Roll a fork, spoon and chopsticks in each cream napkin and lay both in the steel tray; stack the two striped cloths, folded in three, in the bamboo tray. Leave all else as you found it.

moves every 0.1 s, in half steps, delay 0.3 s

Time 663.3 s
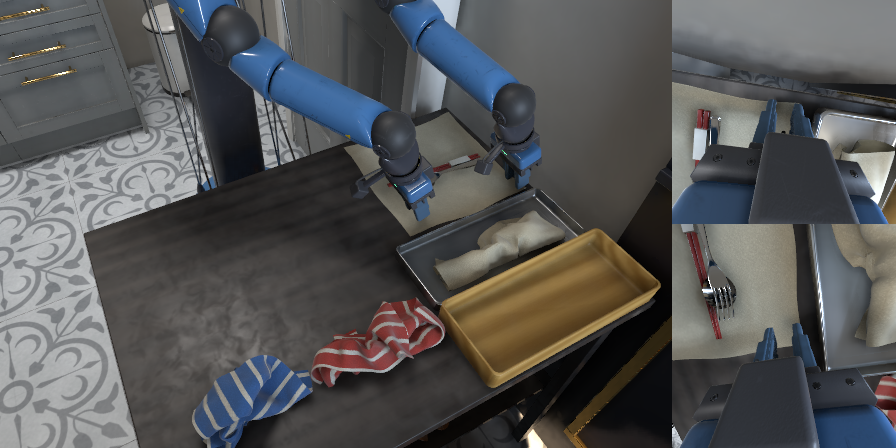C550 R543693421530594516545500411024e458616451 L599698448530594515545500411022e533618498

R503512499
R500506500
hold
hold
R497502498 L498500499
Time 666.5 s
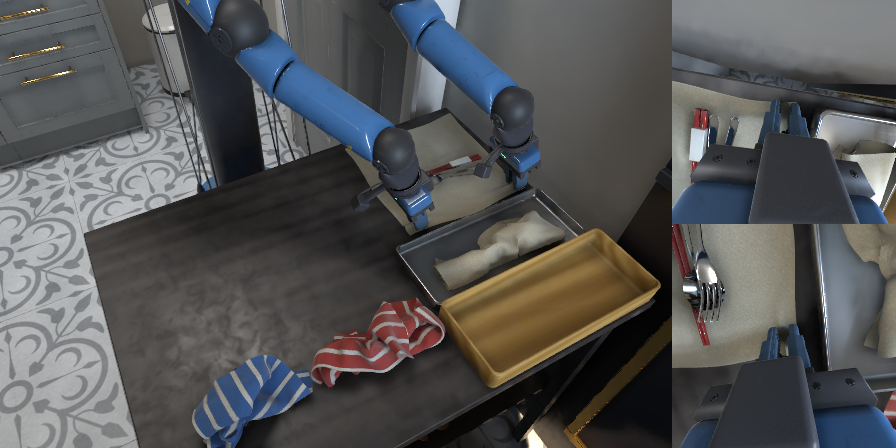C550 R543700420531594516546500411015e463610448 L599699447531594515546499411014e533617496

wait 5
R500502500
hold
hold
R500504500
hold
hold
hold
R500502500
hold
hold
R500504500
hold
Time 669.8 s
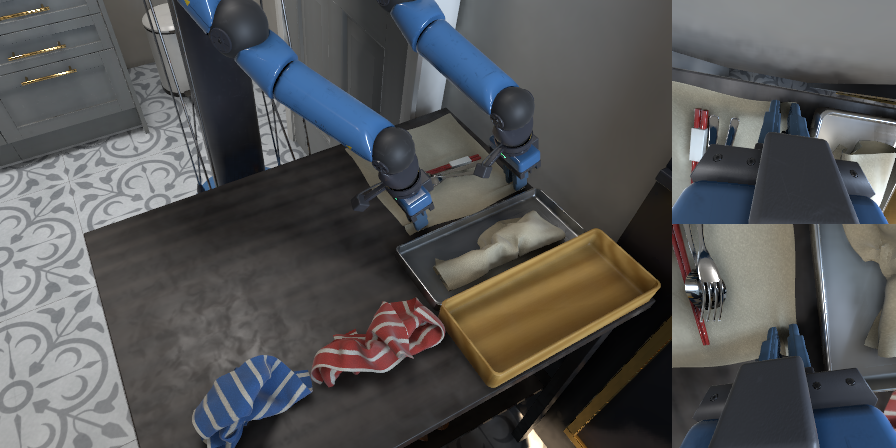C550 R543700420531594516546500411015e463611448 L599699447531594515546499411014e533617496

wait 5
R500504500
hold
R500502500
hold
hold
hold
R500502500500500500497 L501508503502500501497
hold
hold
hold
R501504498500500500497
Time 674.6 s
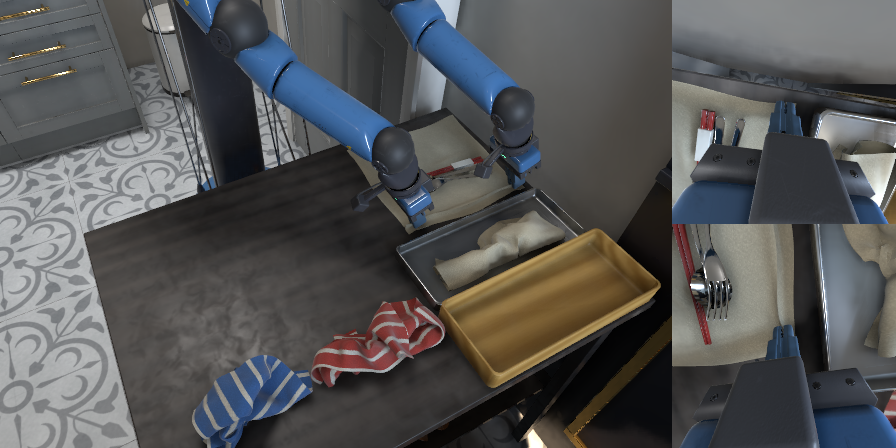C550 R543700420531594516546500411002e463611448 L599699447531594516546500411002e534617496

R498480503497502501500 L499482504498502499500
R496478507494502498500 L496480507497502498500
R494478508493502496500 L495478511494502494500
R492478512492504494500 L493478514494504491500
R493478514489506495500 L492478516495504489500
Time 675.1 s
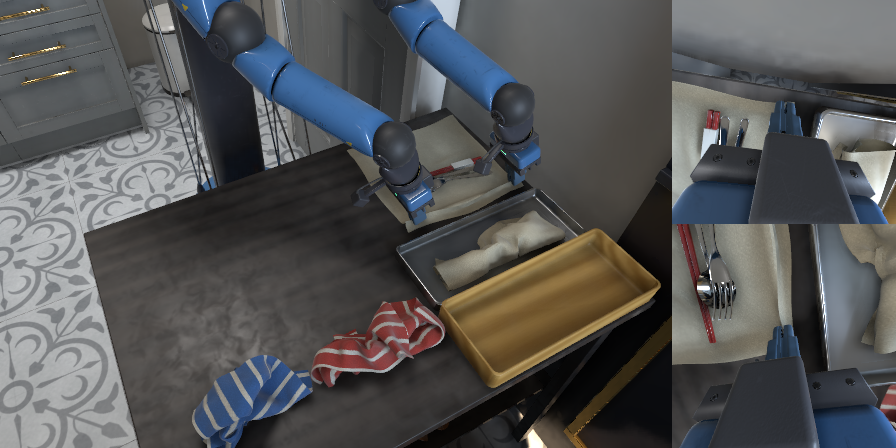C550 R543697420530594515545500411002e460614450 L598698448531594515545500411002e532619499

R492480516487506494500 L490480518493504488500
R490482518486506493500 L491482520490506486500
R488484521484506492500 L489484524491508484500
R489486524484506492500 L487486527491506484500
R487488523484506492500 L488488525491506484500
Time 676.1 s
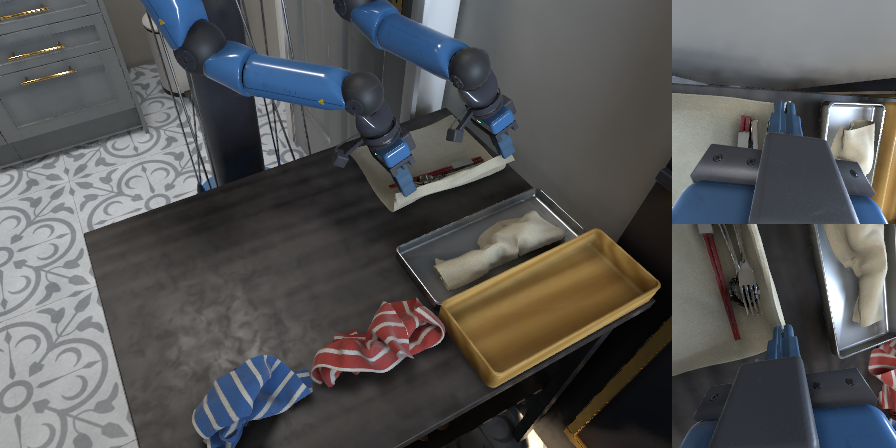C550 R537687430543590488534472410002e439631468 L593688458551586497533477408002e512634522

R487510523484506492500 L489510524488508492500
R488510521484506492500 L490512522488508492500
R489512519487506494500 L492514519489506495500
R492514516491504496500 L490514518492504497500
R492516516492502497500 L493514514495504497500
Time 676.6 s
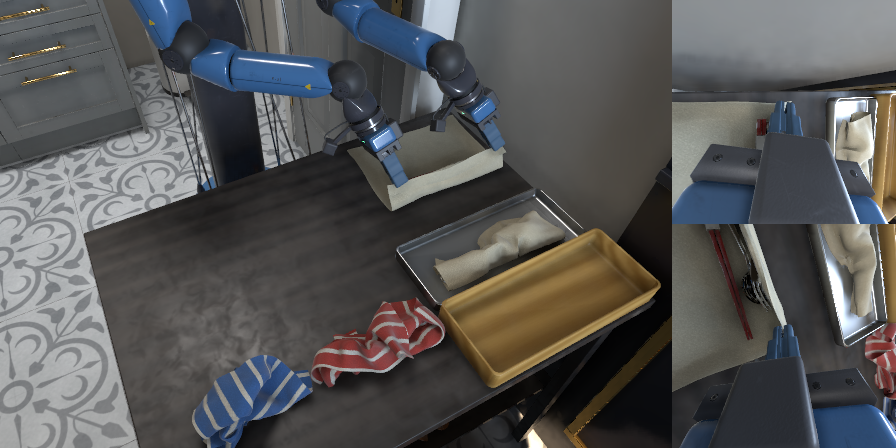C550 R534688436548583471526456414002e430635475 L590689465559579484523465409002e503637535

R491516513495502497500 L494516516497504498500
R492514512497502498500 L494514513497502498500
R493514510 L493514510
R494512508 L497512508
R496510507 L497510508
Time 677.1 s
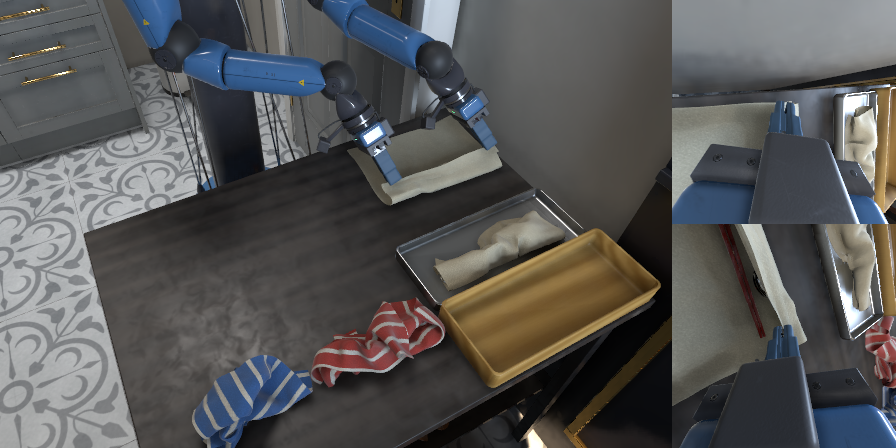C550 R532692441551578462520447418002e425636478 L587693470560576476517458411002e497638541

R498506503 L498506506
R499504502
hold
hold
hold
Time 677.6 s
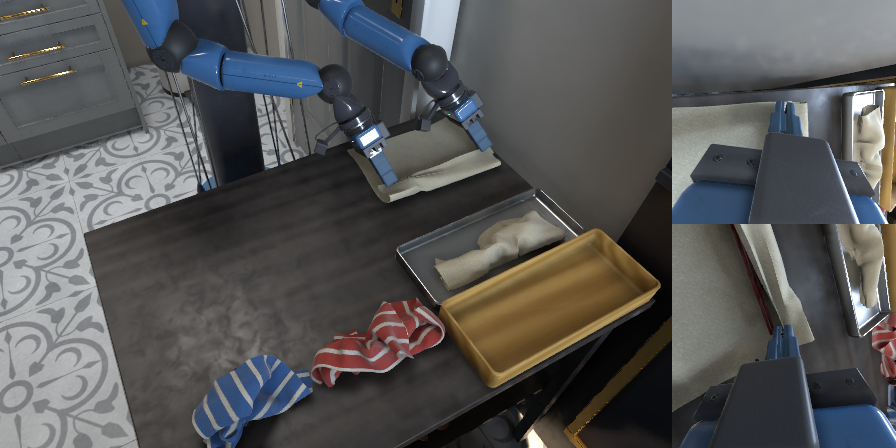C550 R531695443551577462520446418002e423636478 L586696472561575475517457412002e495638543

R495502504 L498502503
R493504507500500500512 L497502508501500498512
R493502510 L497500508
R494500508 L498498506
L498500503
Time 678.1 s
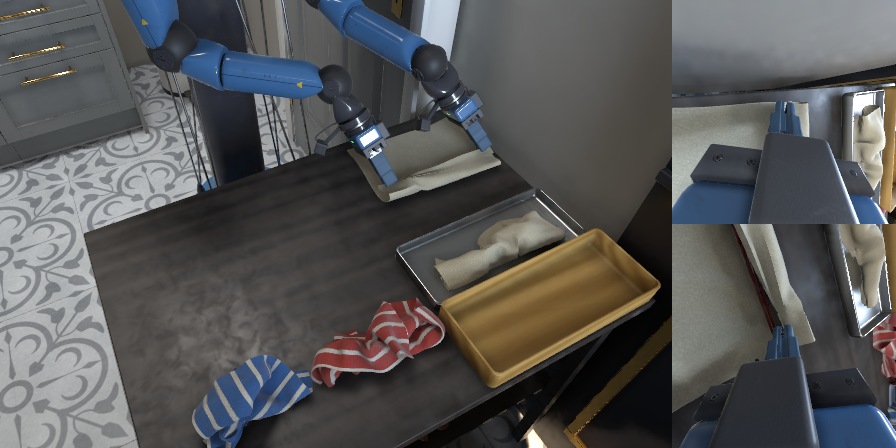C550 R531695443551577462520446418002e423636479 L586696472561575475517457412002e495638543

R499500502 L499500502
R499500502 L499500502
R498500503 L498500503502498501500
R497500508504498501500 L496500507503498502500
R495500511509498501500 L496500509505498503500
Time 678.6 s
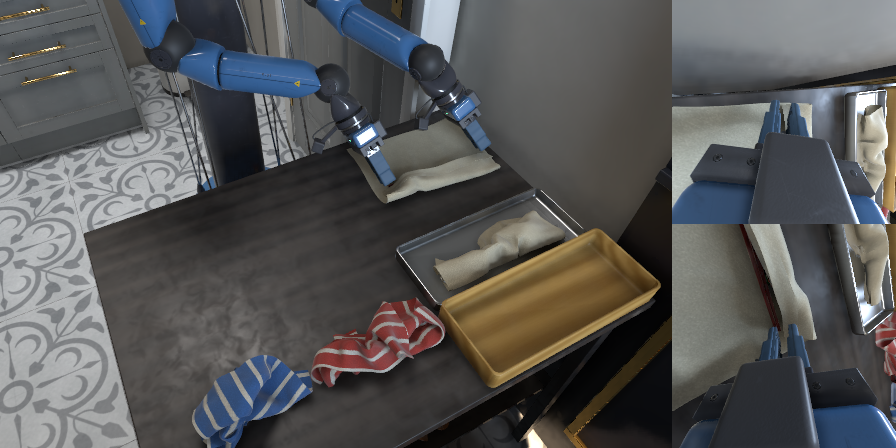C550 R530696445551577462520446418014e422636479 L585696473561575475517457411014e494638544

R494500513511496502500 L494500513505496503500
R494500513511496502500 L493500514506494502500
R494500513511496502500 L493500514508494503500
R494500513511496502500 L493500514507496504500
R493500514512496503500 L493498514507496504500
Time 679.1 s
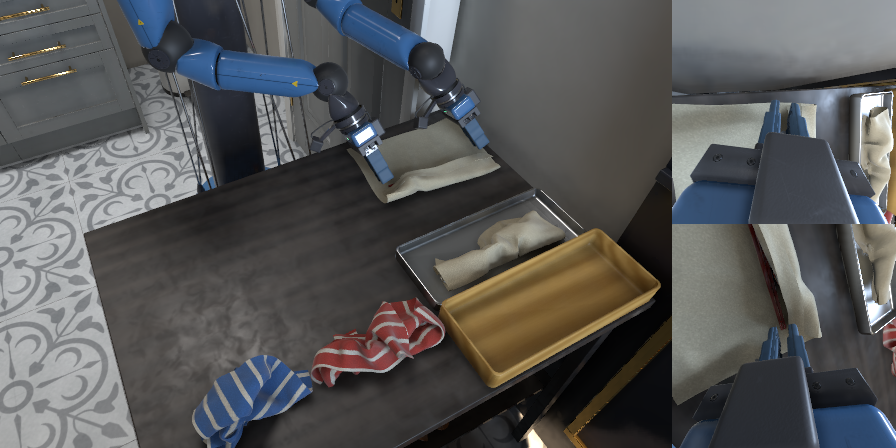C550 R528696447550580467522451416014e421637479 L584696476560577479520460410014e494638544

R492498519512494503503 L490496518509494504503
R490490525515494503500 L488492521511494505500
R488486528518492505506 L485486526513492506506
R489482531519490503500 L483482529513492506500
R488480533521490505506 L483480532514490507500
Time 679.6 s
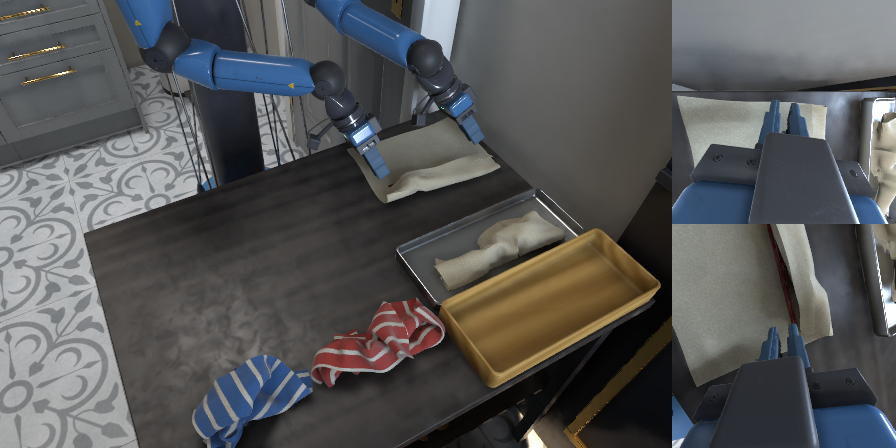C550 R527696451550584478527461412014e420637479 L582696480559580488525468409014e494637545

R487480534521492505500 L483482532514490507500
R488484535519492503500 L484484530514492507500
R487492534518492502500 L484492530513492506500
R485500536518492502500 L484500530513492506503
R484504538516492501500 L484504530513492506500
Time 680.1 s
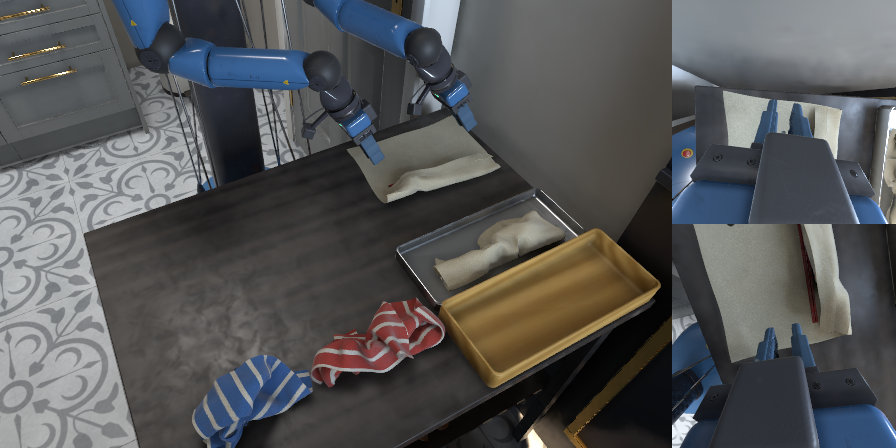C550 R523691460547588498535479409022e418637479 L578691488554584503534481408020e493637546

R484506538514492500500 L484506530513492506500
R487506534514494500500 L485506529511492505500
R488506528512494501500 L488506525508494506500
R491504520509496501500 L492504516507496504500
R495502511 L494502508
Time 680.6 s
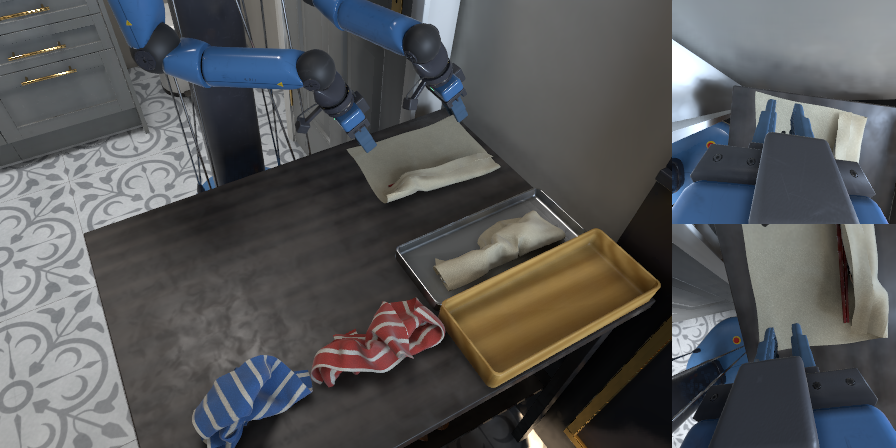C550 R519691470545588515542493410022e415637479 L573691496548586517542494409023e492637546

R498502503
R499500502
hold
hold
R500508500 L502508501500498500500
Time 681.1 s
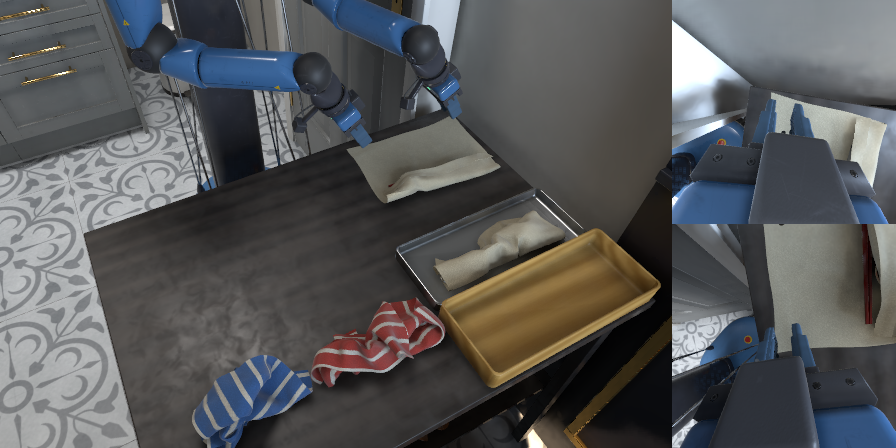C550 R517692475545587522545500411022e413637480 L571692500545587522545500411023e492637547

R500516500500498500500 L503516502
R500518500 L503518502
R499516502 L502516501
R499516502501500498500 L501516503
R499514502 L501512503
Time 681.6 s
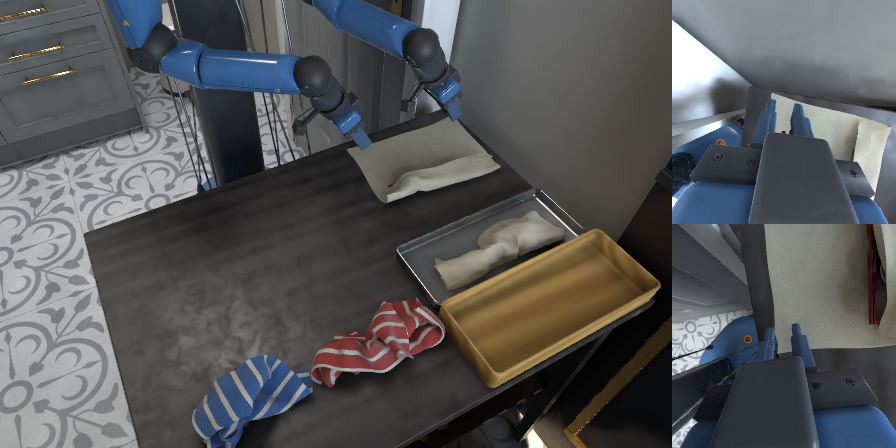C550 R517694475544587522546500411022e413637480 L572695501544587523546500411023e492637547

R499510502 L502508501
L502504501
L500502500
R500500500
hold
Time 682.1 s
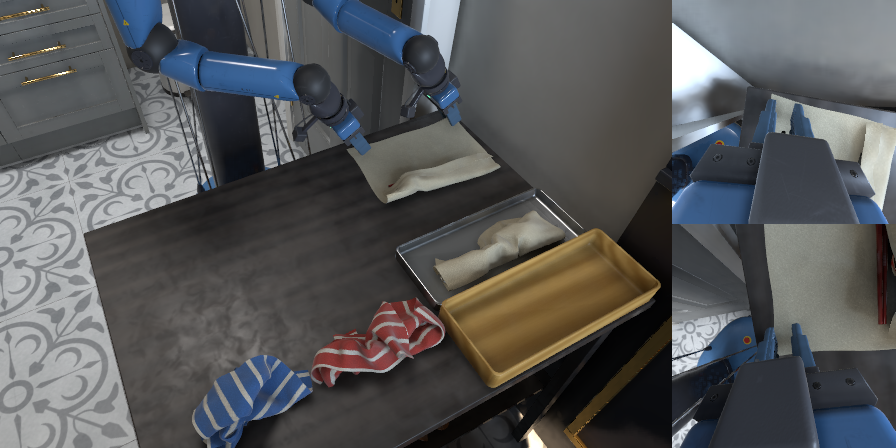C550 R517698475545586523546500411022e413637480 L572698501545587523546500411023e492637546

R500500500
hold
R501502498 L502500497
R502502497501500503500 L504502493
hold
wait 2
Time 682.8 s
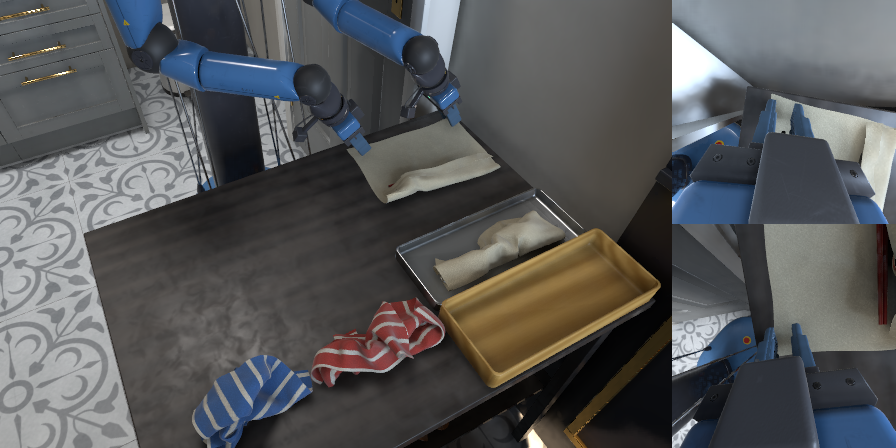C550 R517698475545586523546500411022e414637480 L572698501545587523546500411023e493637546

hold
R500502500 L500502500
R500504500 L500504500
L500506500
R500502500 L500506500502500501497
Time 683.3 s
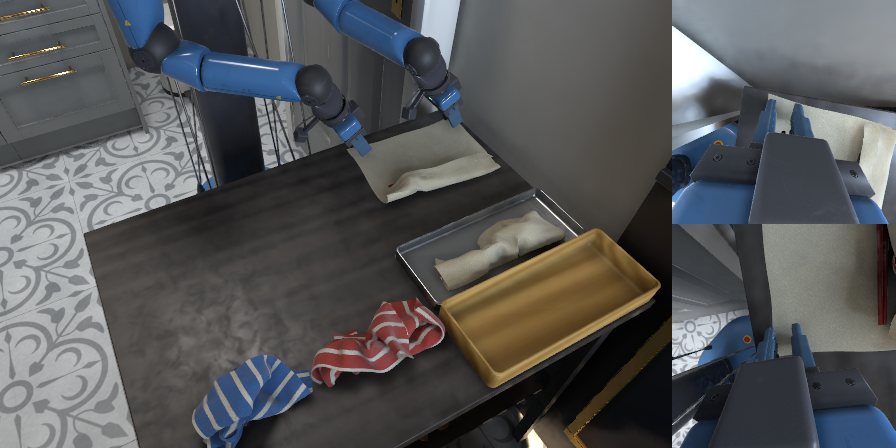C550 R517698475544587523546501411022e414637479 L573699500545587523546500411023e493637545

L500508500502500501509
R500504500500500500497 L500508500500500500507
hold
L500506500
L499506502499500502507
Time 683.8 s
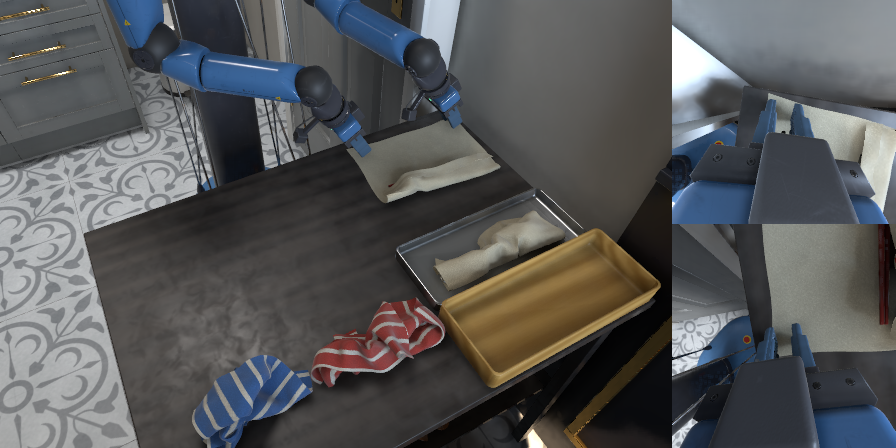C550 R517699475544587523546500411022e415637479 L573699500545586524546500411023e494637545

R500506500500500500497 L499506502499500502508
hold
R500504500499500502497 L500506500502500501497
hold
L500506500500500500497
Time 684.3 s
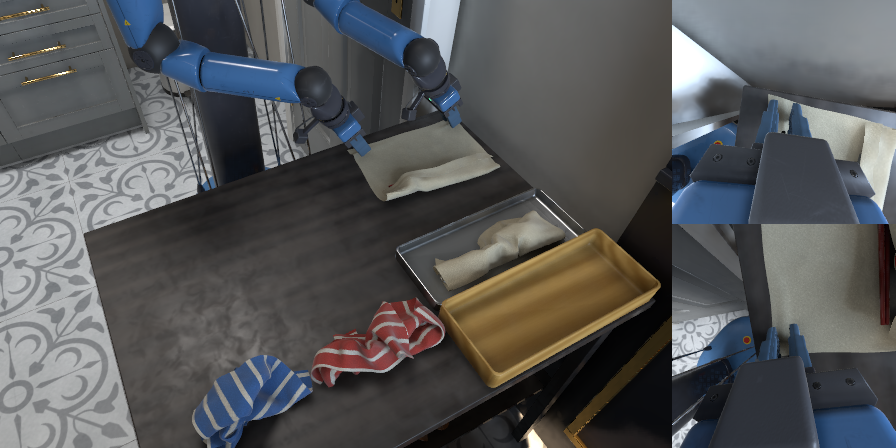C550 R517699475545586523546500411017e414637479 L572699500545586523546500411018e493637545

R500504500500500500500
R500504500500500500497 L501506503499500502497
hold
R501504498500500500497 L500506500502500501497
hold
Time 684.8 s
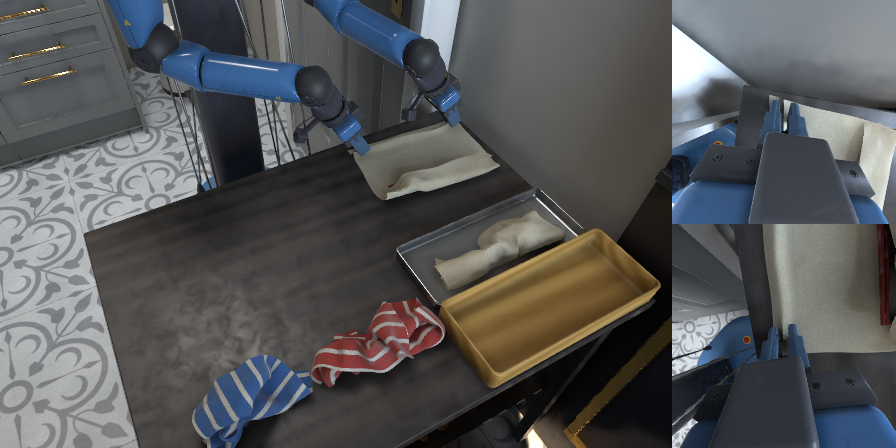C550 R517699475544587523546500411011e414637479 L573699500545586523546500411009e493637545

R500504500499500502497
L499508502
L501506503499502502497
R500506500
L501506503500500500500
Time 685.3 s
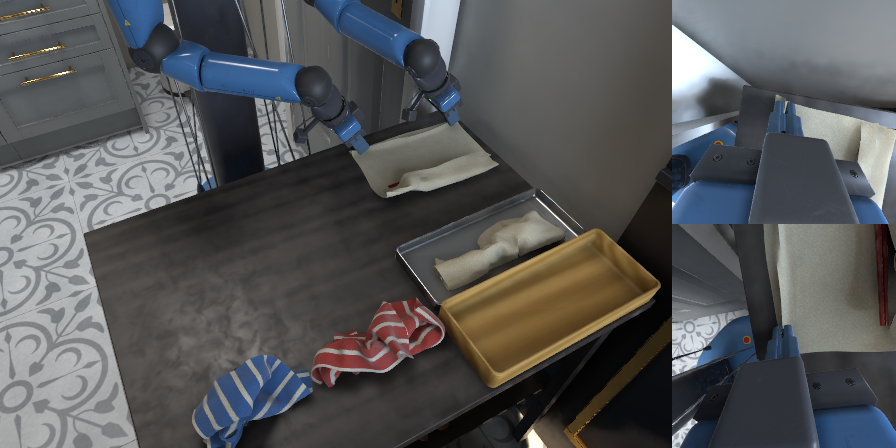C550 R517699475544587523546500411002e414637479 L573699500545586524546500411003e494637545

R498504499
L499508502
L499508502502500501507
hold
hold
hold
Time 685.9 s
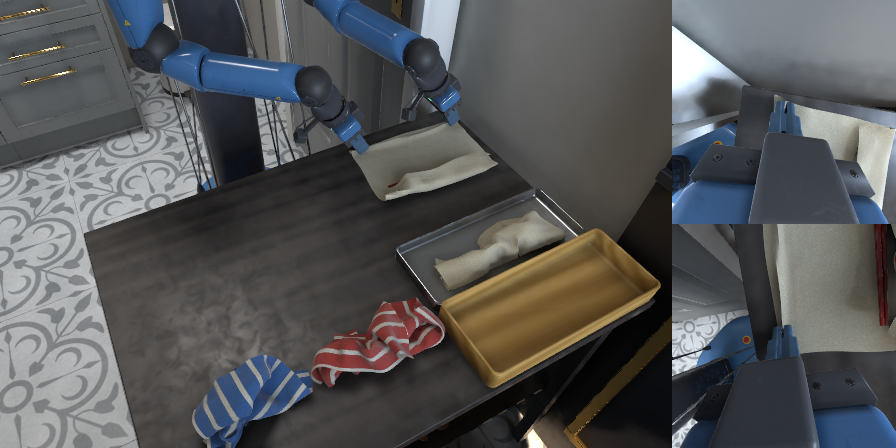C550 R517699475544587523546500411002e414637479 L573699500545586523546500411002e493637545

hold
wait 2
R501494496 L501498498
R501484491 L503488495499500502500
R503476488 L507478490
R504474486 L507474490
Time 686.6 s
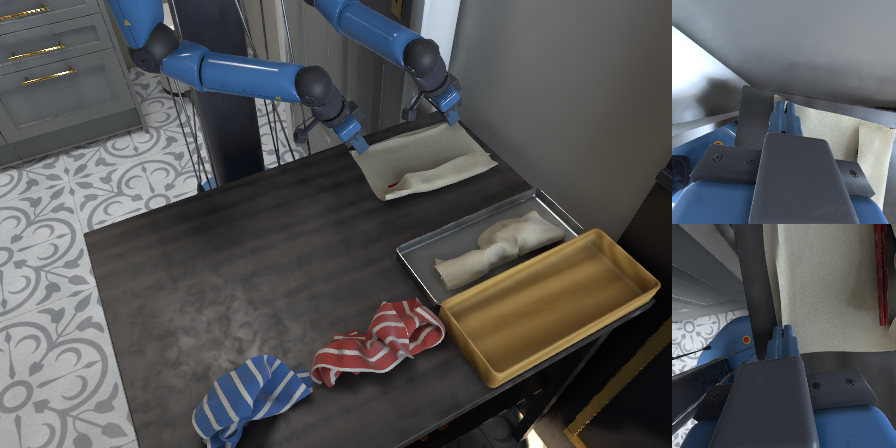C550 R517699475544587523546500411002e414637479 L573699500545586523546500411002e494637545

R506468484 L508468488
R505464482500502500500 L510464482
R507462478 L512462479
R510462475500500500500 L513462477
R513464470 L515462474
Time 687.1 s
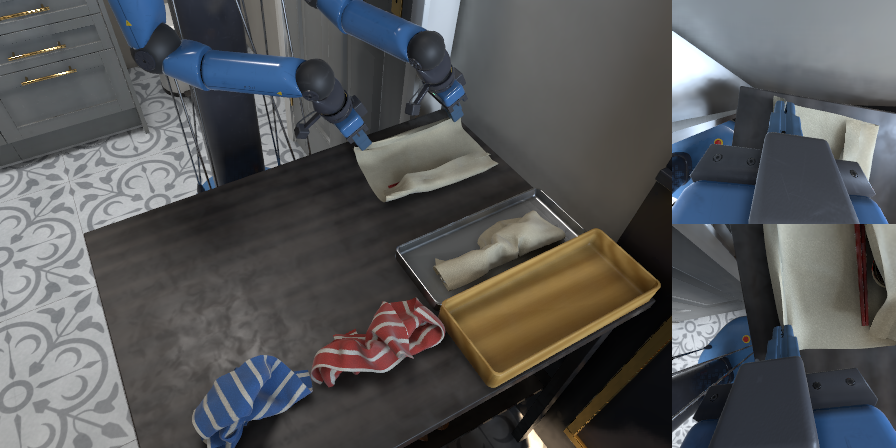C550 R519693472544587523546500411002e416637479 L574693497544587523546500411002e495638544

R515466467 L517464471
R516468462 L520468467
R517470461 L519470465
R516476458502500501500 L521474461502500501500
R519480455 L522480460
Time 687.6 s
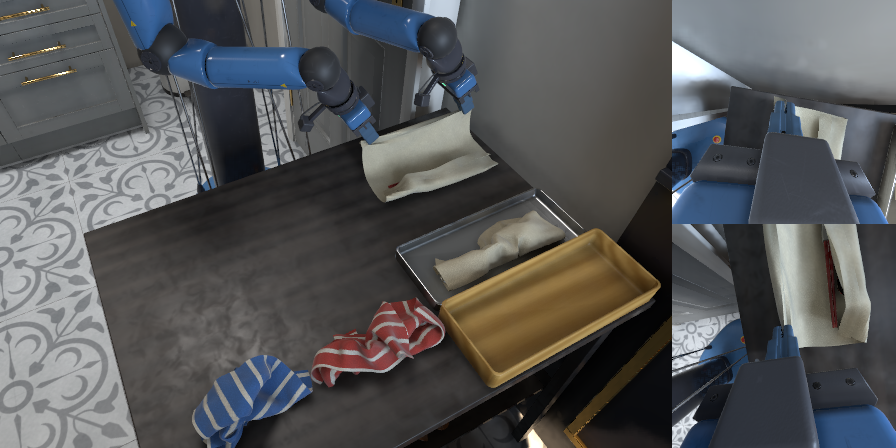C550 R522683464545586523545500411002e420637477 L577683491544587522546500411002e500638538

R520486453501498503500 L522486460
R520490453501498503500 L525490459503498499500
R520498456503498502500 L525496459504498501500
R520506456505498503500 L523502458504498501500
R519510457505498503500 L522510460504496501500
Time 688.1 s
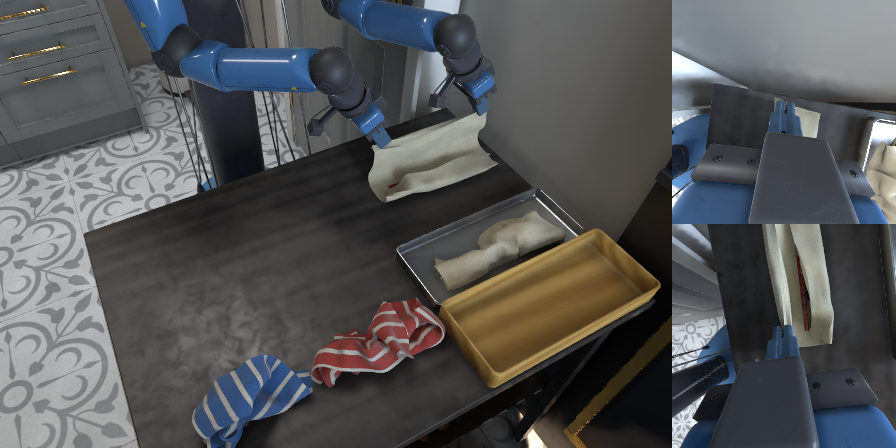C550 R527676453544586524546501411002e429635471 L582677480543587523546501411002e507636528

R518514459504496505500 L523514462506496502500
R516522462504496505500 L521520466506496502500
R513526466505498503500 L520526467506496502500
R511530469503498502500 L517530471504498501500
R511532473503496502500 L514530476504498501500
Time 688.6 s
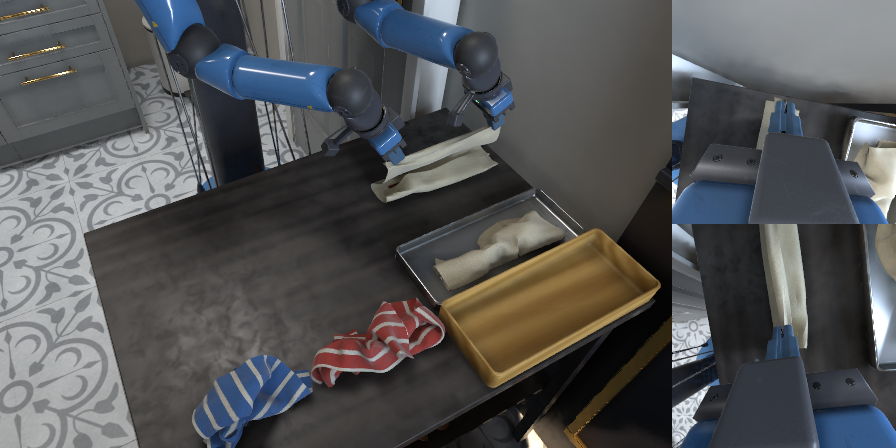C550 R533678441541586529548506413002e439630463 L588678469541587529548506413002e516632516

R509534480505496503500 L513532480506496502500
R505534482504498505500 L511532483505496503500
R504534483504498505500 L510534485503498502500
R504534486503498502500 L508534488504498501500
R502532489502498501500 L507530490
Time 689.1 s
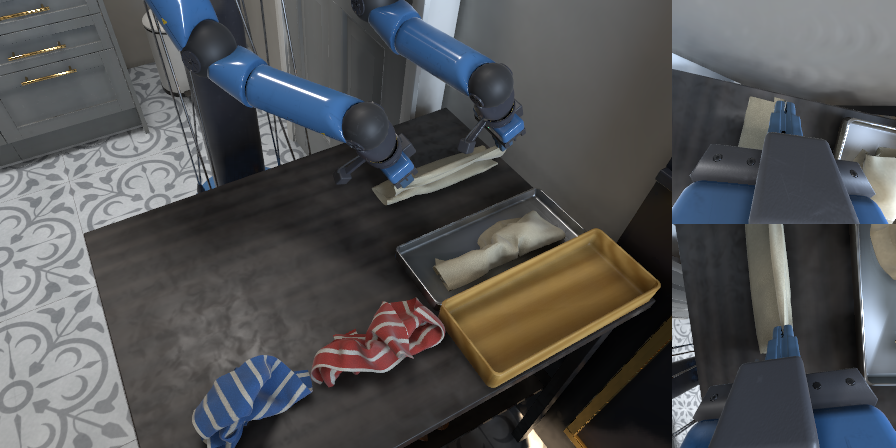C550 R537686434539585535551512415002e448624456 L592686461537586535551512415002e523626505

R501530491 L504528493
R500528493 L505526496
R501524496499500502500 L504522498
R499516497 L503516499
R498510499 L503508499
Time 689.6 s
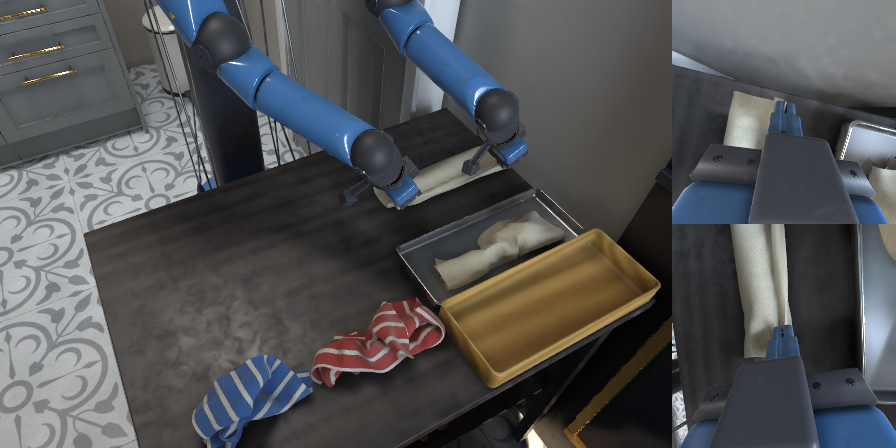C550 R538694430537585538552515416002e454618450 L594694458535586538552515416002e528620497

L502504501
hold
hold
hold
R499502497 L504500498
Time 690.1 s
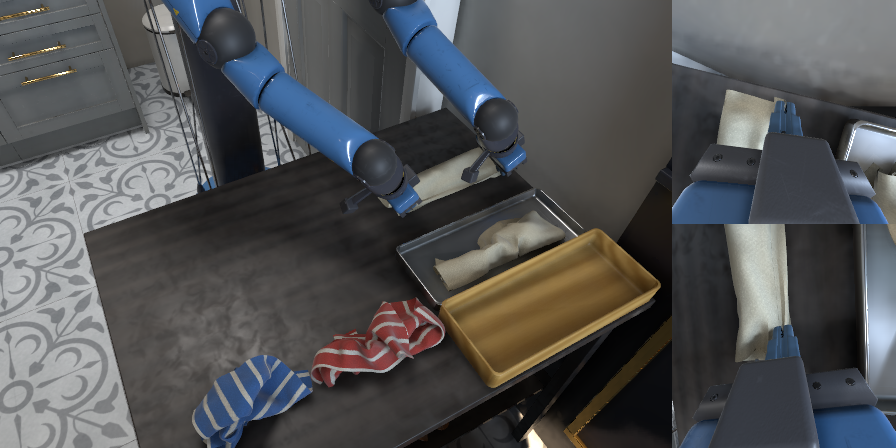C550 R539698430536585538552515416002e457616448 L594698457536586537552515416002e530618495

R499500494 L507498493
R500500493 L508498491501498498500
R502502494 L508498491
R499502497501500503500 L506498494501500498500
hold
R497500501499500502500
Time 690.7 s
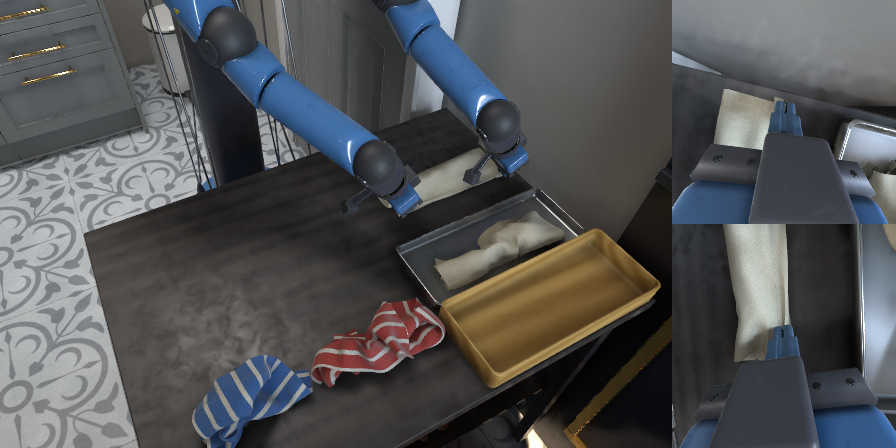C550 R539698429536585538552515416002e458615447 L595698456535586538552515416002e532615493

hold
hold
R499502494496502499512 L504500498497502498512
R501502491492504497500 L506498494493506496500
R502502494492502497500 L505498496
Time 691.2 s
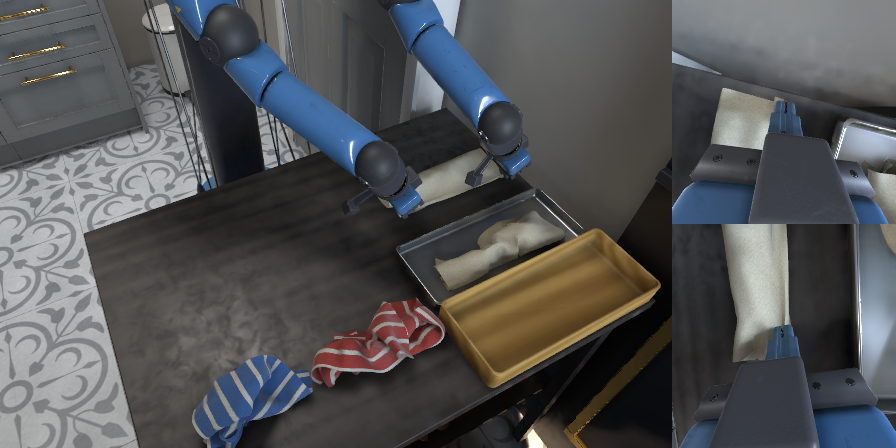C550 R540698428536585538552515416002e459614447 L595698454536585538553515416002e533614491

R499502497496502499500 L504500498498502496500
R501500498
R501502498 L501500498498502499500
R503500495498500499500 L504500493
R504500491497502498500 L506500492497502498500
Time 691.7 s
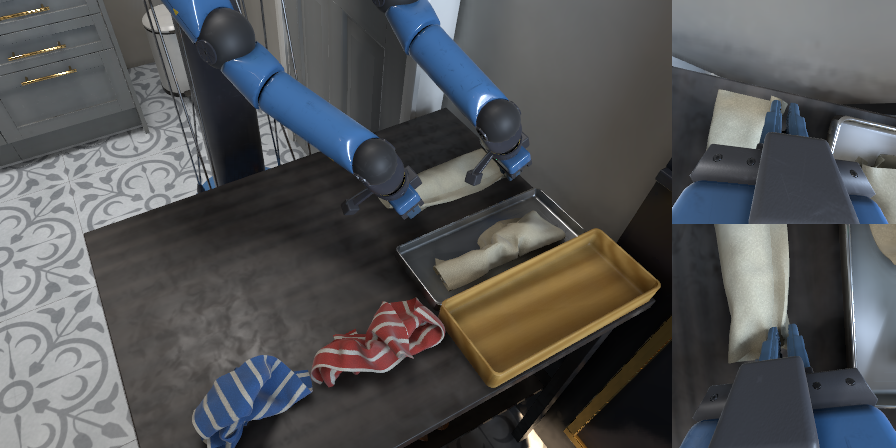C550 R540698427538586533551511415014e457616448 L596698453539586534551511415014e531616493

R506500487497502498500 L505498489
R506500487497502498500 L504500486497502498500
R507498486496502499500 L507500486497502498500
R506500487496502499500 L506500487496502499500
R506496487497502498500 L504496486496502499500
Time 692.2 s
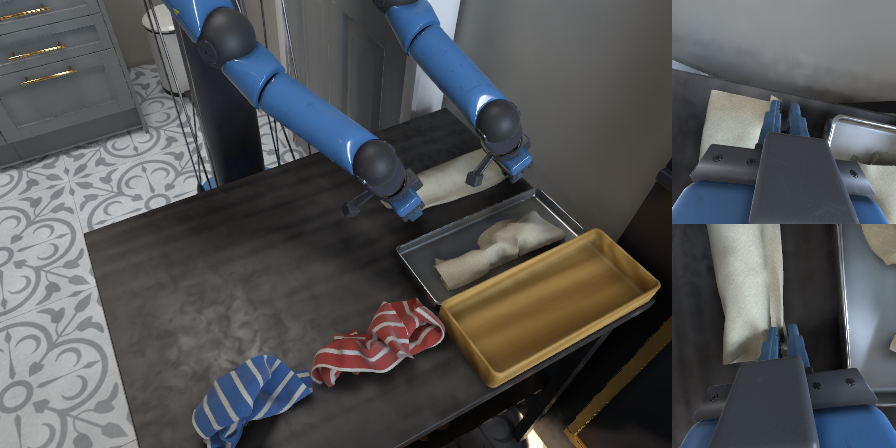C550 R541698425539586532550509414014e457615447 L597698451540586532549509414014e531615493

R501492488497504498500 L503492488496502499500
R493482488497504498500 L497482491494502501500
R485474490497502498500 L488470492493502503500
R481468489497502498500 L486464493493502503500
R478464490497502498500 L484460492492502504500
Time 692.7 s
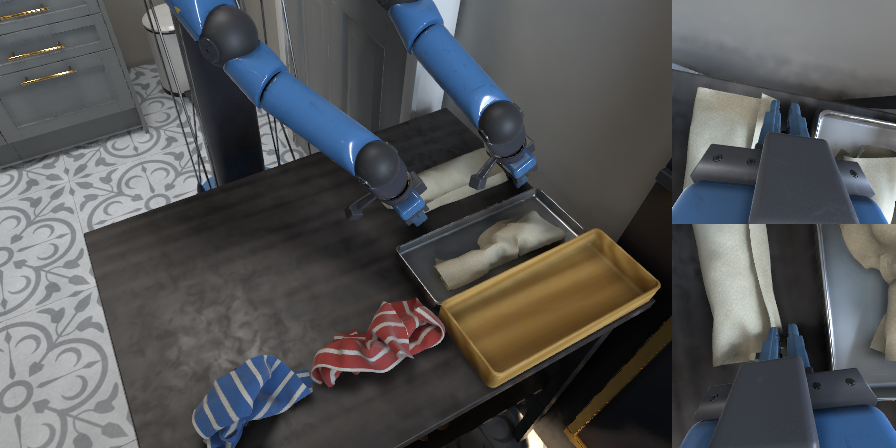C550 R543697421541587527548505412014e458614447 L599697447542586528548505412014e532614491

R476466489497502498500 L481462489493502507500
R474472485 L480464487491504506512
R466480479497500501500 L473470479488504507500
R460486473 L464474471487502508523
R454492469 L459478465486502510500
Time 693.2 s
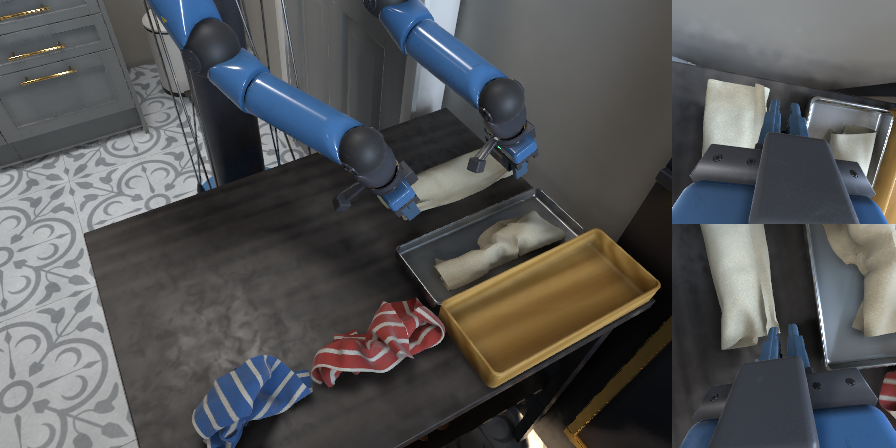C550 R537689418544587524546501411014e449622451 L595688445539590521546501411014e528620497

R453496466 L458480462483504510522
R450498466 L455482463482504509500
R452496468 L455482463483504510511
R455496470 L460482466483502510500
R460498473 L467482470486502510500
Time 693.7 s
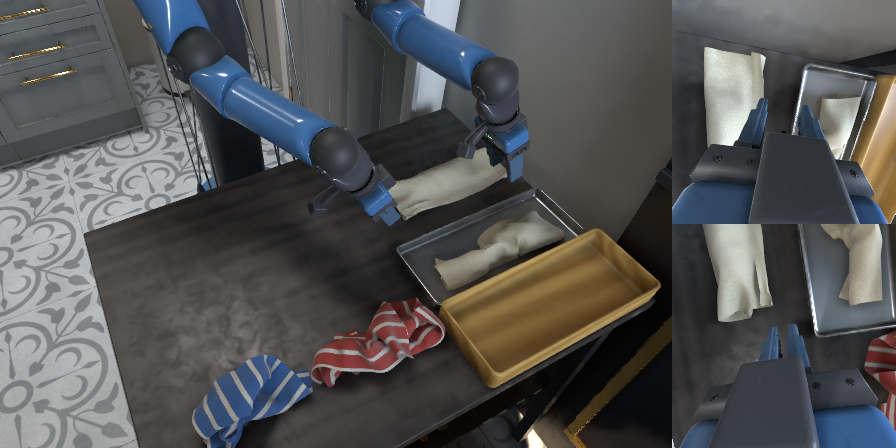C550 R526685410544587522546500411014e441625451 L585681437532595507543492410049e524623500

R473498482 L476488479491502506500
R487498491 L486494488493502503500
R495500497
L500500500
R500500500
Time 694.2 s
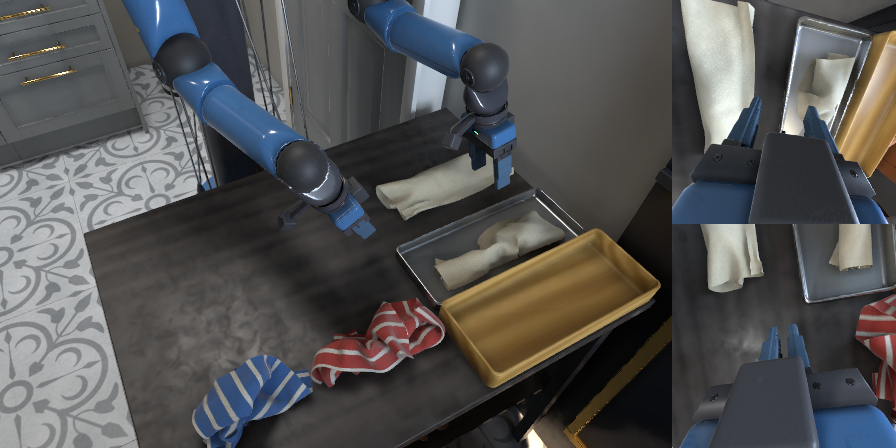C550 R515685403544587523546500411014e436627449 L576676428524597494542484411060e521624501

hold
hold
B505500495
B512499487
B519498478
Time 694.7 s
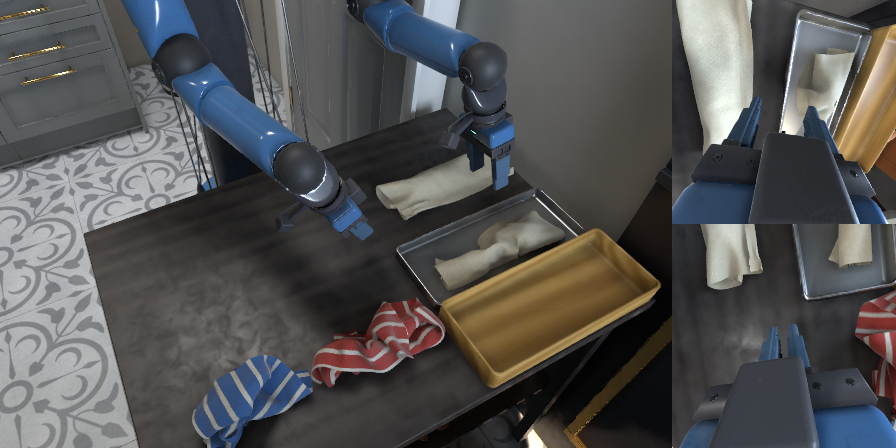C550 R514685402544587523546500411014e436627449 L575676428524597492542483411060e521625501

B524497473
B526497472
B523498475
B517499481
B509499489
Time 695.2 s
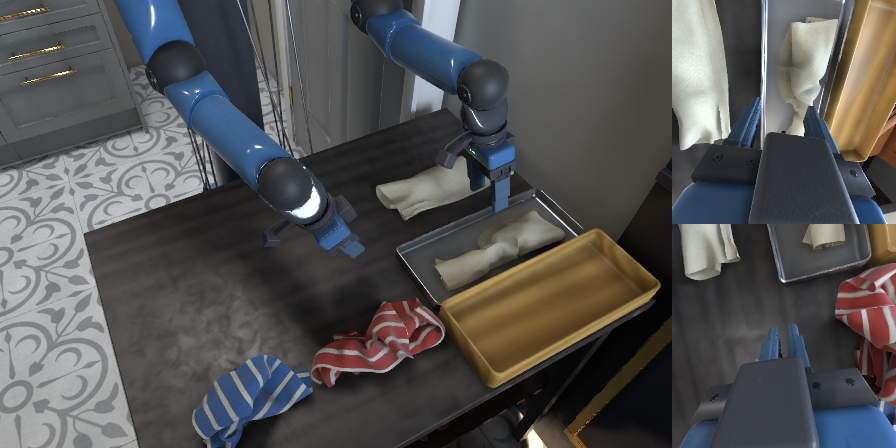C550 R509685390545587519540500408014e435627443 L572676411523597490535482408060e522625490

hold
hold
hold
hold
hold
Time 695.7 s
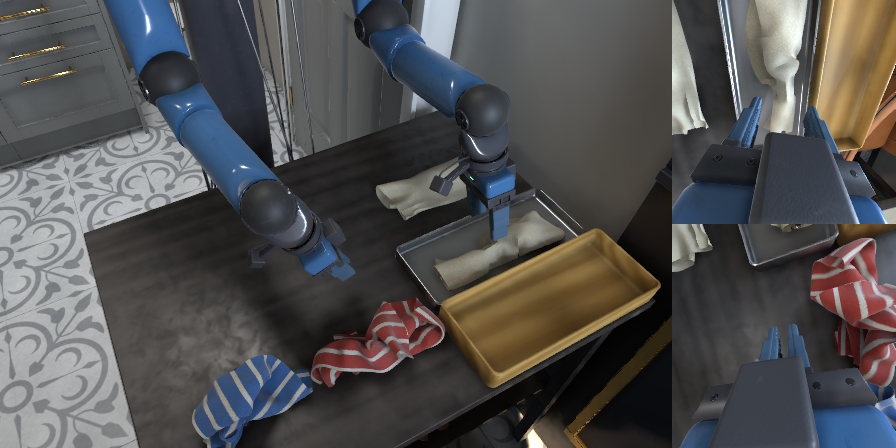C550 R506685381546587517535500406014e433627436 L569676399522597490531483406060e524625478

hold
hold
hold
hold
hold
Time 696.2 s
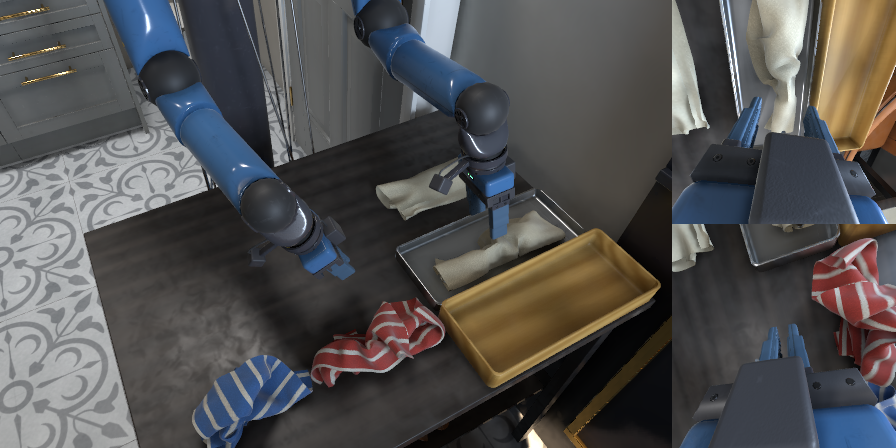C550 R506685381546587517535500406014e433627436 L569676399522597490531483406060e523625478

R500498500e500510500 L500498500e500508500
Re499520502 Le501518498
Re499528502 Le502526496
Re500532500 Le502530496
Re500536500 Le503532495
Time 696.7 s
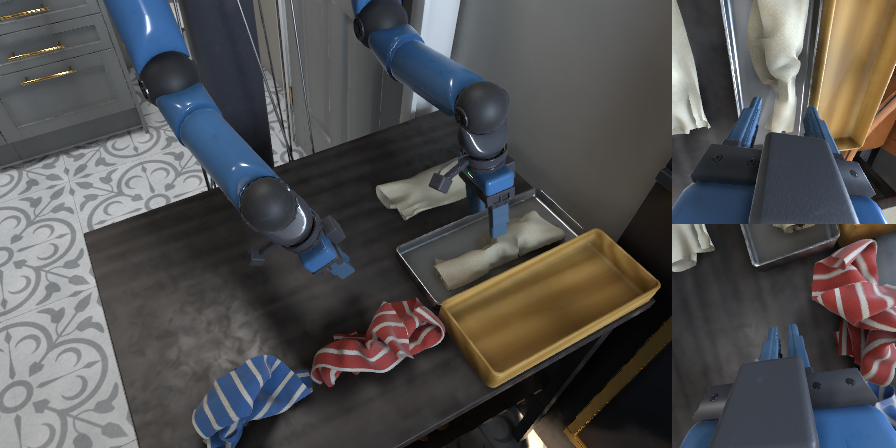C550 R506685381546587517535500406014e433627436 L569676399522597489531483406060e523625478

Re501534498 Le503532495
Re501532498 Le503528495
R500500500e501526498 L500500500e503524495
Re501518498 Le502516496
R500500500 L500500500
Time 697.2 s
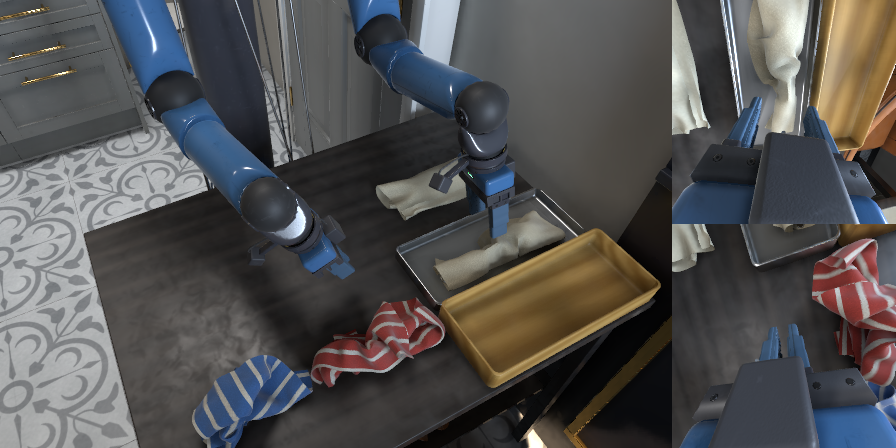C550 R506685381546587517535500406014e433636437 L569676399522597489531482406060e524634477

hold
hold
hold
R502496501501496498520 L506516496503494508500
R504490500503494495540 L513532493507490517497
